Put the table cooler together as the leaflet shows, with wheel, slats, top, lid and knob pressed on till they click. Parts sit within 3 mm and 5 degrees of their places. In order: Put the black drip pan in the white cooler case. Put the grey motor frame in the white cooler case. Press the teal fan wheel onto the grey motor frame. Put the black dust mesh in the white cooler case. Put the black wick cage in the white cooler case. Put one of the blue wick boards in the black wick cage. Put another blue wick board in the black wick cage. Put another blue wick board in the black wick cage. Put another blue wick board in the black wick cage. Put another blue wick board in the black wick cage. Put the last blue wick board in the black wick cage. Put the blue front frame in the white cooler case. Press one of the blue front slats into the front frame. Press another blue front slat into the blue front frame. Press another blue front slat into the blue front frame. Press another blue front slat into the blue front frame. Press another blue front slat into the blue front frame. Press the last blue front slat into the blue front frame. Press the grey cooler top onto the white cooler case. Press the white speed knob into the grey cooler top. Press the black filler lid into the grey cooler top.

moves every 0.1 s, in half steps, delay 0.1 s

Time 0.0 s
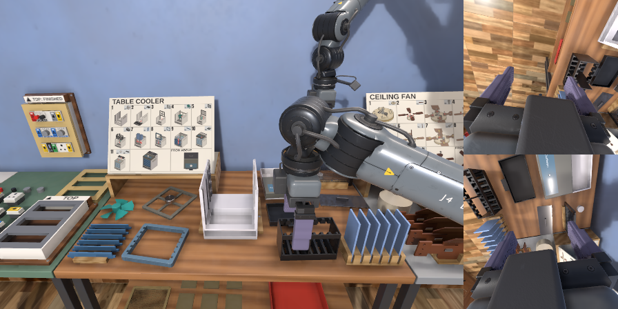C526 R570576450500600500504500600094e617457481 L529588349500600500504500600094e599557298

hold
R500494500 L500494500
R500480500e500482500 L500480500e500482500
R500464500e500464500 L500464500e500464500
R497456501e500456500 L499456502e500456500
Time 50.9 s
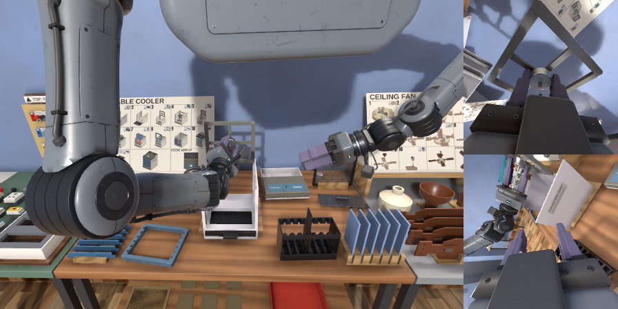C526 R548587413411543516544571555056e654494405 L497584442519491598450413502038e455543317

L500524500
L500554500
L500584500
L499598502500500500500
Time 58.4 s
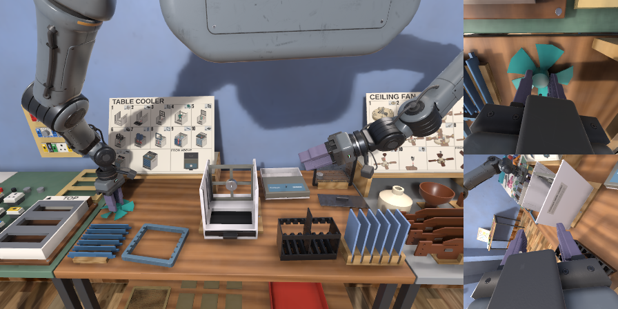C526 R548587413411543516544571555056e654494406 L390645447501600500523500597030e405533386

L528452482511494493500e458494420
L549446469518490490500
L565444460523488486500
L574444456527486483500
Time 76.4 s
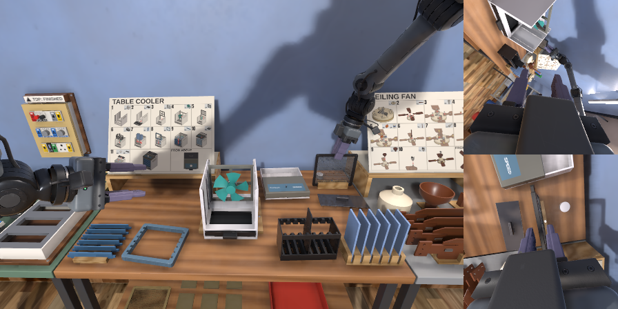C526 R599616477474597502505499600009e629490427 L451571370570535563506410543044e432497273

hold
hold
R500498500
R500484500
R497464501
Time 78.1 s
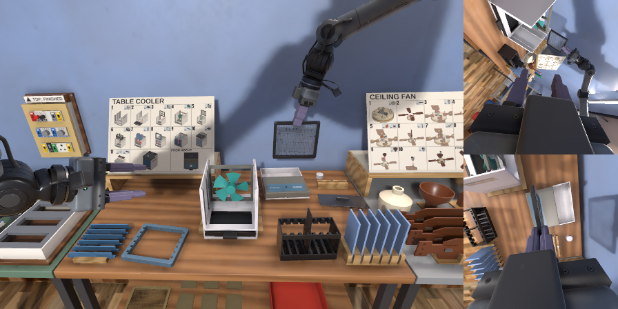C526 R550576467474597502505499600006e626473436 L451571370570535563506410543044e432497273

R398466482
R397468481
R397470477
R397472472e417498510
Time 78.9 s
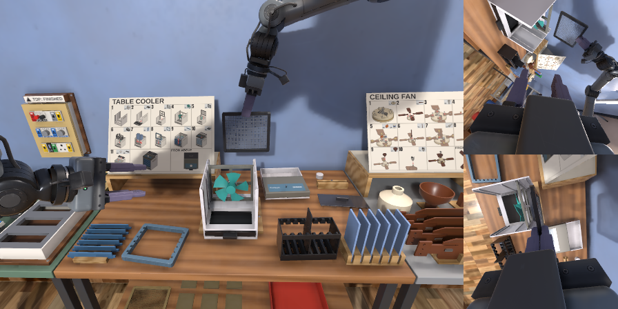C526 R504565455474597502505499600006e591474439 L451571370570535563506410543044e432497273

R443512479
R477516491500500500500
R497512498
hold
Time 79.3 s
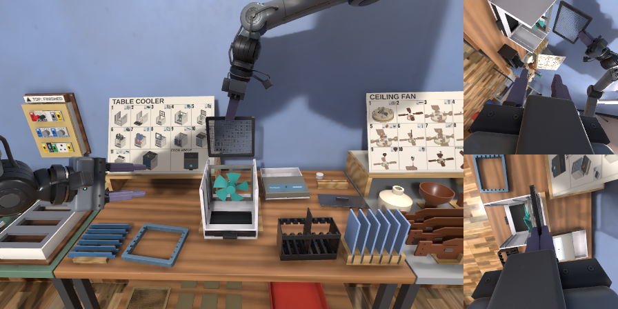C526 R497567452474597501504500600006e583476437 L451571370570535563506410543044e432497273

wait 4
R499500502
hold
hold
hold
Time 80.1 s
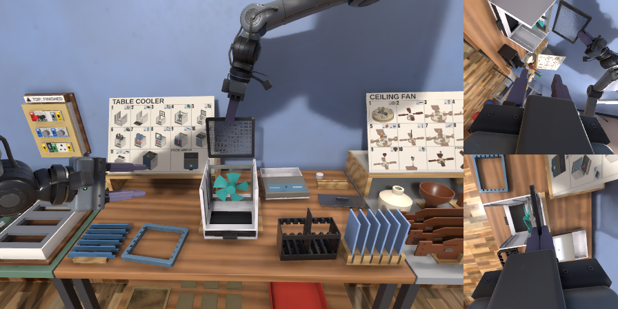C526 R497567452474597501504500600006e583476437 L451571370570535563506410543044e432497273

R498504499498500499500
R498510499
R498516499
R500526500
R500556500
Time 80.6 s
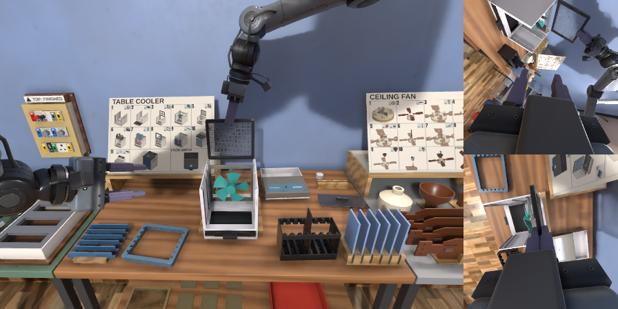C526 R496570452475597501504500600006e581478436 L451571370570535563506410543044e432497273

R500584500
R499598497
R500600500
R500602500
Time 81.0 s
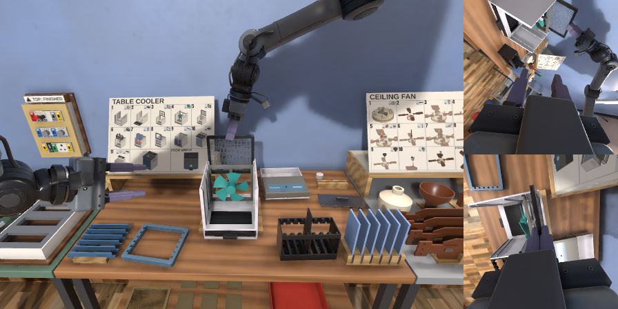C526 R496588452475597500504501600006e574488429 L451571370570535563506410543044e432497273

R500596500
R500566500
R500534500
R499512502
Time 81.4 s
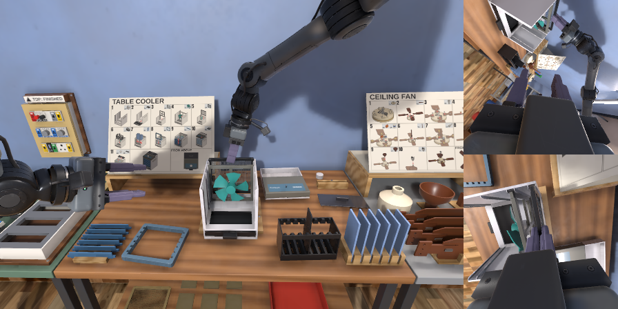C526 R496606452474597501504500600006e565495419 L451571370570535563506410543044e432497273

hold
hold
R501500498500500500516
hold
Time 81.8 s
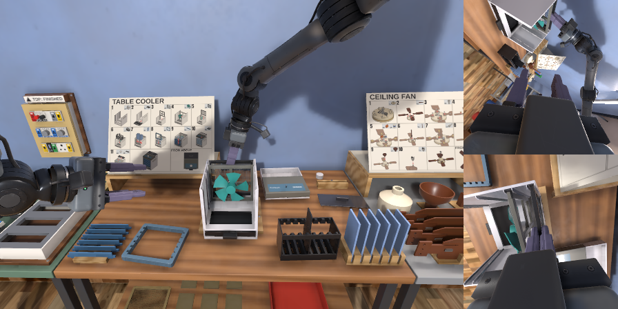C526 R496607452474597501504500600006e565495419 L451571370570535563506410543044e432497273

hold
R500500500
hold
hold
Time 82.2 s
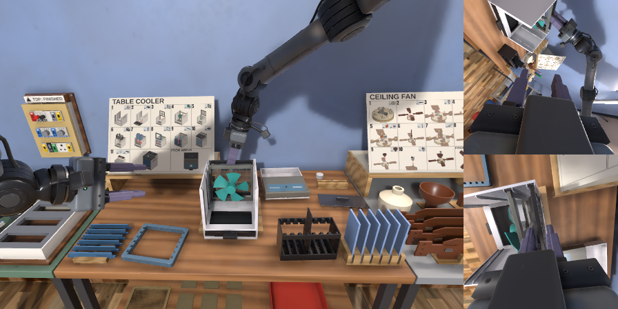C526 R496607452474597501504500600022e565495419 L451571370570535563506410543044e432497273

R502498501
R504484500
R509468501500502500500
R511464502502512501503e552482537
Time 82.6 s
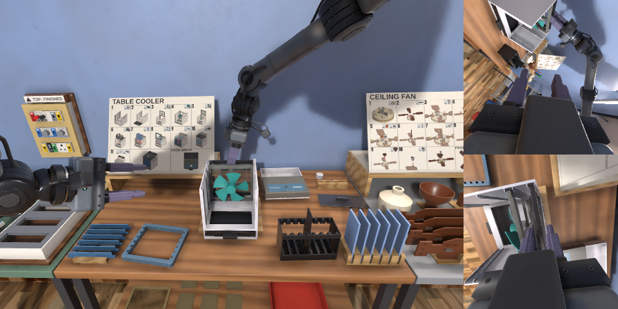C526 R497604452474597501504500600022e570493423 L450571370570535563506410543044e432497273

R511468497503524502500
R518470485504532505500
R527470475504536505500
R537472459504536505500
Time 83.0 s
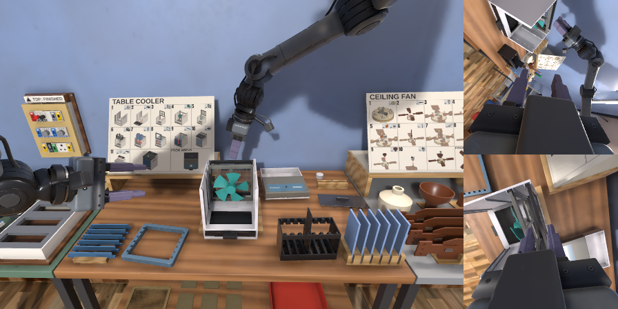C526 R501597450473596509523498597025e584493429 L450571370570535563507410543044e432497273

R541476445506536506500
R548484433506536506500e571514499
R549488427504536505500e561514493
R550492425504536505500e553520486
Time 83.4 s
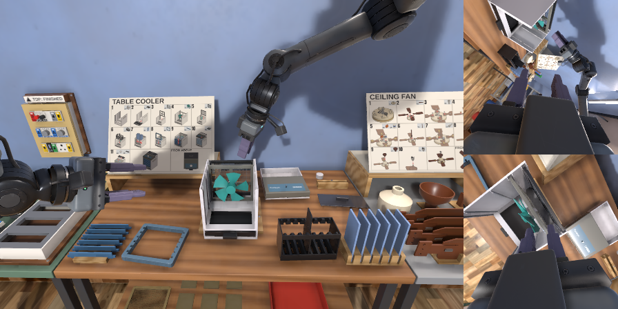C526 R509592440473594519546496589025e597495429 L451571370570535563506410543044e432497273

R550496425504536505500e548524480
R556504424505536503500e543528475
R559508423505534503500e540530473
R560514422504534505500e538528472
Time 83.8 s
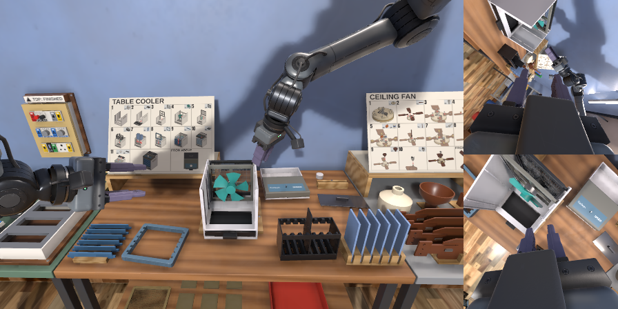C526 R522591421477592530571495570025e610501424 L451571370570535563506410543044e432497273

R564518422504536505500e534526471
R564520422507536504500e525520475
R563524424507536504500e511516481
R557524430504536505500e498512487
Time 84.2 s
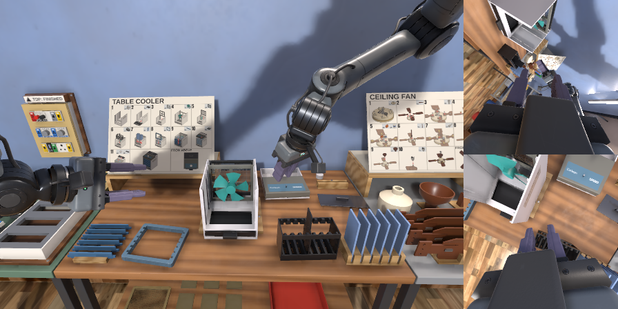C526 R536595404483590540588495548025e616506419 L451571370570535563506410543044e432497273

R553524436504534505500e488514488
R546524448505534503500
R537524459505536503500
R527526472506534506500
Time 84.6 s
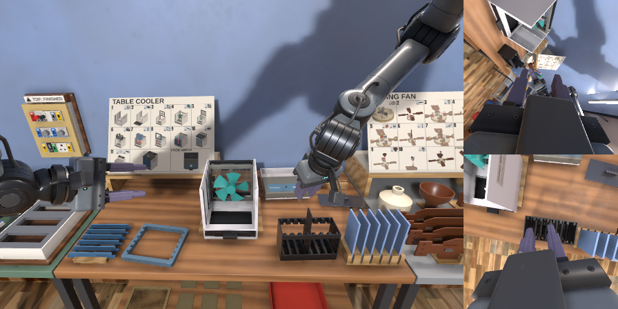C526 R547600391492588546597497522025e614510415 L451571370570535563506410543044e432497273

R518528483504530505500
R511524497503522502500
R506520501502514501500
R502510504502508501500
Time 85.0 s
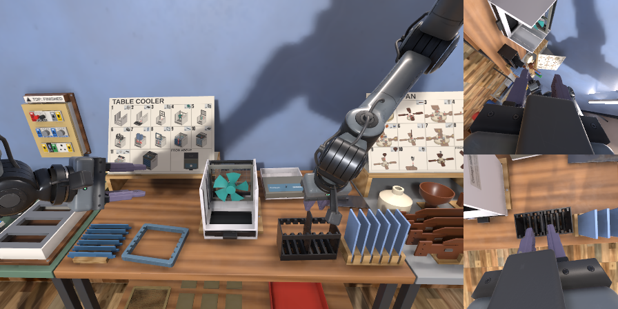C526 R551606388500587550600499502025e612514411 L451571370570535563506410543044e432497273

R501504503
hold
hold
R498522511
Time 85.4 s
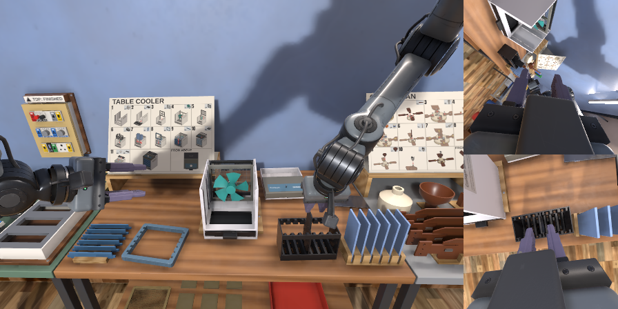C526 R551607389500587550600500499025e612514411 L451571370570535563506410543044e432497273

R498542522
R499544525
R499536521
R501526514
